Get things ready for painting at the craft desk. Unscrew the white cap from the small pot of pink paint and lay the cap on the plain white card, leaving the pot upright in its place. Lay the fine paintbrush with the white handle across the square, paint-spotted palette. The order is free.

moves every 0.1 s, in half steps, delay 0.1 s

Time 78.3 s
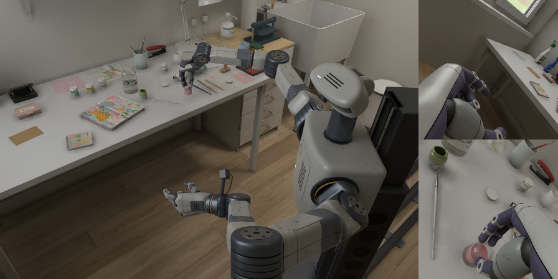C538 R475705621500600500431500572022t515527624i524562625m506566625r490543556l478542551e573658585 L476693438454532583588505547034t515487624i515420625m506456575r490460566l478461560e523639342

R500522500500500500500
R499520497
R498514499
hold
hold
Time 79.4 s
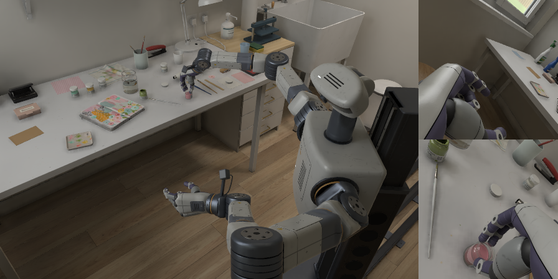C538 R475709622500600500431500572024t516525625i524563625m506566625r490543556l478542551e573659585 L476693438454532583588505547034t515487624i515420625m506456575r490460566l478461560e523639342

Rt500496500i500505500m500505500
Rt500487499i500517499m500514500r500498504l501498502
Ri500516499m500511500r500499503l501497503
Rt500494500i500509500r500498506l500499504
Rr500500504l500499503
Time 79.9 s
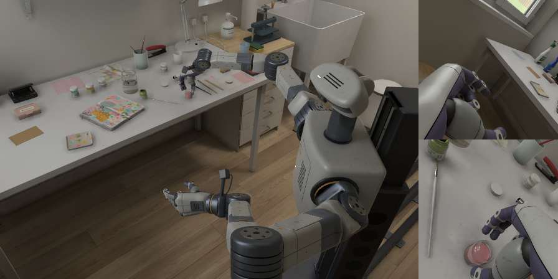C538 R475710622500600500431500572052t515512624i524580625m506579625r490541560l478539554e573659585 L476693438454532583588505547034t515487624i515420625m506456575r490460566l478461560e523639342

Rt500502500r500500504
R500494500r500500502l500500502
R500466500r500500502l501500502
R500434500r500500502e501476496
R498416499l501500502
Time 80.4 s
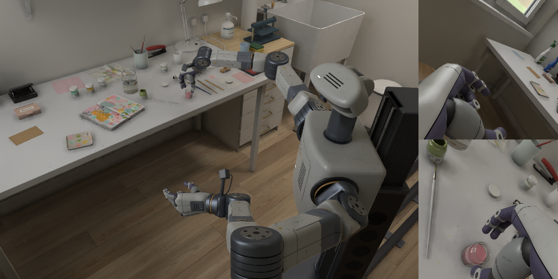C538 R475705622500600500431500572050t516514624i524580625m506579625r490541564l479539557e573659585 L476693438454532583588505547034t515487624i515420625m506456575r490460566l478461560e523639342

R501422498r500499501
R500454500r500499501
R500484500l500500501
hold
R500500500
hold
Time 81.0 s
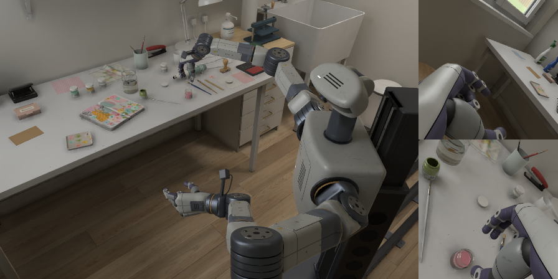C538 R475692622500600500431500572050t516514624i524580625m506579625r490540566l479539560e572654584 L476693438454532583588505547034t515487624i515420625m506456575r490460566l478461560e523639342

Rt500497501i499504501m500495498
Rt499489502i496512502m499482489
Rt499480501i494520500m499470471
Rt500479498i494520497m500472459
Rt501485497i495512497m501486466
Rm501495481
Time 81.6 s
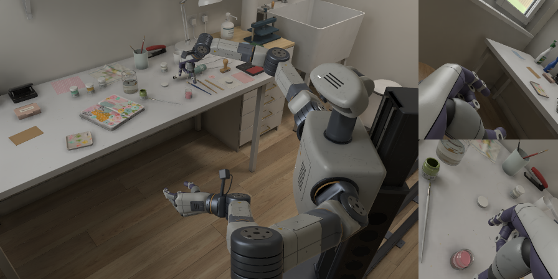C538 R475692622500600500431500572067t515492624i517603625m505545587r490540566l479539560e572654584 L476693438454532583588505547034t515487624i515420625m506456575r490460566l478461560e523639342

Rt500497499m501499492
hold
R498500499499502502500t500505501i500491501
R484504494499514504500t500515501i500483499
R469510489498528506500t500516499i500485496
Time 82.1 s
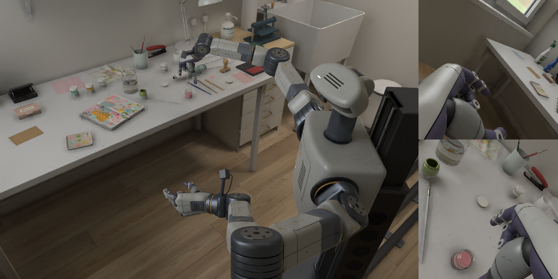C538 R474693621499600500434499575060t515494624i515595625m507544574r490540566l479539560e571654584 L476693438454532583588505547034t515487624i515420625m506456575r490460566l478461560e523639342

R461514483498534506500t500513495i500485486
R462514482498536506500t500511489i501488485
R462516482500536507500t500510485i501490489
R462516484500536507500t501511488i501491496
R464520485497536508500t501512493i501490499
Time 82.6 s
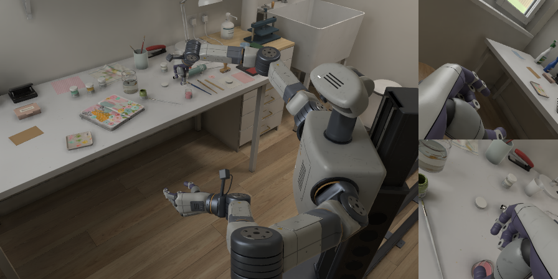C538 R463697617492600500462497592028t516516609i517574608m507544574r490540566l479539560e559651579 L476693438454532583588505547034t515487624i515420625m506456575r490460566l478461560e523639342

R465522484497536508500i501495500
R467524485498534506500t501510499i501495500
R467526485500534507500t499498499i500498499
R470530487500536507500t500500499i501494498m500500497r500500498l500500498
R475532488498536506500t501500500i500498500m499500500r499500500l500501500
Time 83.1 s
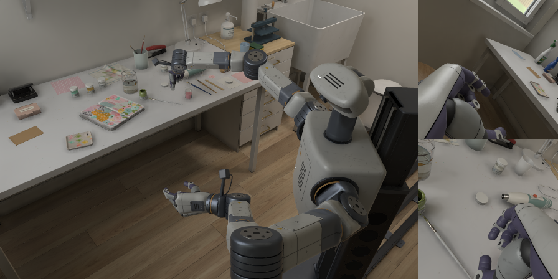C538 R455703613486599501490497599015t517525606i518566607m507544574r490540566l479539559e548652573 L476693438454532583588505547034t515487624i515420625m506456575r490460566l478461560e523639342

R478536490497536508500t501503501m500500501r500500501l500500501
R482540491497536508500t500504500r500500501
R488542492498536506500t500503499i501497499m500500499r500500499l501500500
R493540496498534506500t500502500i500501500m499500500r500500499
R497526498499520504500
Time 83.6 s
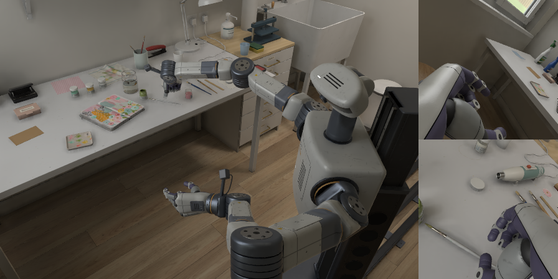C538 R450714611481598505526500597009t517529606i518563607m506543574r490540566l479539559e534658563 L476694438454532583588505547034t515487624i515420625m506456575r490460566l478461560e523639342

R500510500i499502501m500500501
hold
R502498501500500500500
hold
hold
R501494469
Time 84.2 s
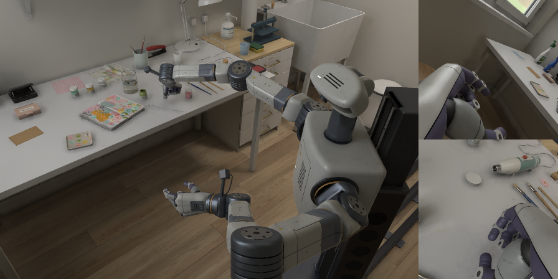C538 R450715611480598506529500596010t517529607i517565608m506543574r490540566l479539559e533659562 L476693438454532583588505547034t515487624i515420625m506456575r490460566l478461560e523639342

R504492437
R505496421e514470507
R505506428e506480502
R501508455
hold
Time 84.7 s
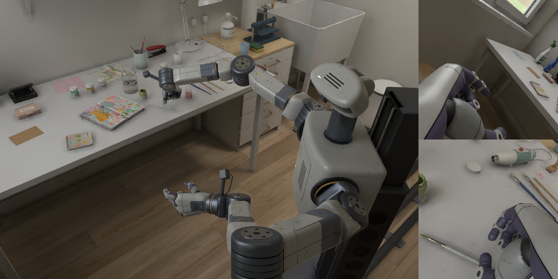C538 R451715595480598506529500596010t517529607i517565608m506543574r490540566l479539559e536654564 L476694438454532583588505547034t515487624i515420625m506456575r490460566l478461560e523639342

hold
hold
R500522500
R500544500
R500544500
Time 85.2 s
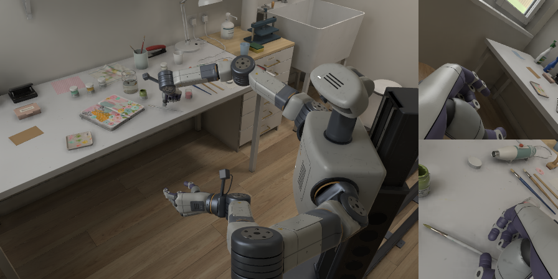C538 R451718595480598506529500596010t517529607i517565608m506543574r490540566l479539559e535656564 L476693438454532583588505547034t515487624i515420625m506456575r490460566l478461560e523639342

R500526500
R500510500
hold
hold
Rt500505500i501495500
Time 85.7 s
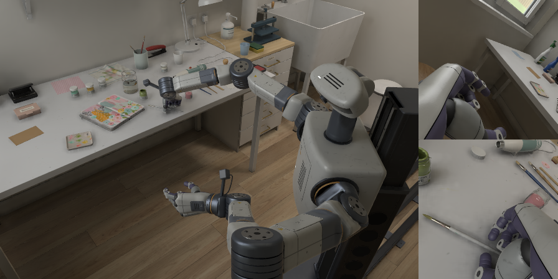C538 R451722595480598506529500596010t517529606i517565608m506543574r490540566l479539559e535658564 L476693438454532583588505547034t515487624i515420625m506456575r490460566l478461560e523639342

hold
Ri501495500
Ri500495500
Rt500501500i500495500
Rt500502500i500495500
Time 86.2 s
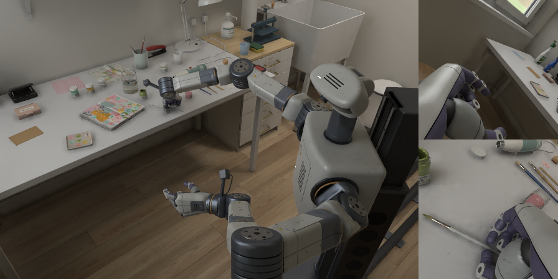C538 R451723595480598506529500596001t518534606i518557608m506543574r490540566l479539559e535658564 L476693438454532583588505547034t515487624i515420625m506456575r490460566l478461560e523639342

R500502500t500503500i501495500
Rt500503500i501495500
Rt500503500 L500500500
Rt500499500i500499500
Rt500501498i500497498m500500498r500500499l500500499
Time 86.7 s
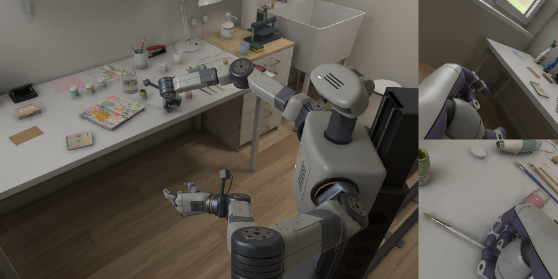C538 R451722595480598506529500596000t518537607i519553609m506543574r490540566l479539559e535658564 L476693438454532583588505547034t515487624i515420625m506456575r490460566l478461560e523639342

Rt500502498i500496497m500500497r500500497l500500497
Rt500504498m500500497
Rm500500497r500500497l500500497
Rm500500497r500500497
Rm500500497l501501498
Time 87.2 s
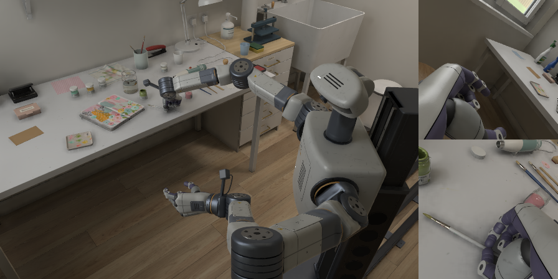C538 R451723595480598506529500596000t518537606i519552607m506544570r490540561l479539555e535658564 L476693438454532583588505547034t515487624i515420625m506456575r490460566l478461560e523639342

Rt500502499i500497499m500500497r500501498l500501498
R500500500i500498499
R500494500r500501499
R500486500t500502500r500501500l500500501
R500480500m500500501
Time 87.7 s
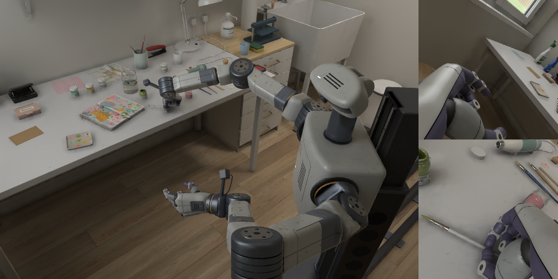C538 R451721595480598506529500596000t518536606i519552608m506544567r490541559l478540554e535657564 L476693438454532583588505547034t515487624i515420625m506456575r490460566l478461560e523639342

R500480500
R500482500
R500480500
R503464495
R508448488
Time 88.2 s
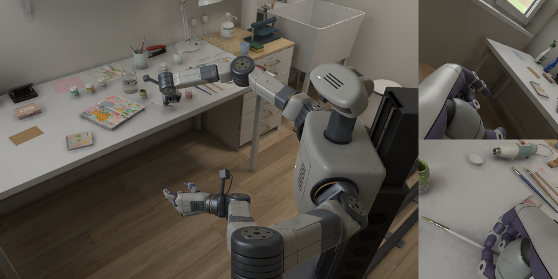C538 R451715594480598506529500596000t518537606i519552608m506544568r490541560l478540555e536654564 L476693438454532583588505547034t515487624i515420625m506456575r490460566l478461560e523639342

R512442486
R512446486
R507466493
R501488498
hold
